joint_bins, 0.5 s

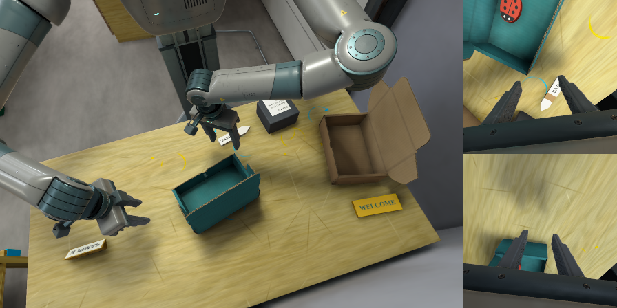R joints 61 50 -70 104 -100 85 -56, 568 -270 132, -5 17 -98, -96 -27 0, 50. L joints 84 12 -111 124 71 -83 75, 410 25 116, 7 12 -99, -64 -76 -14, 77. Torso joints 810. Base. Camera 784 -22 836, -41 7 -91, 27 96 -5

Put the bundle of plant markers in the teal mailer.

128 128 128 128 128 128 128 99 122 121 113 127 138 130 66 154 128 128 128 128
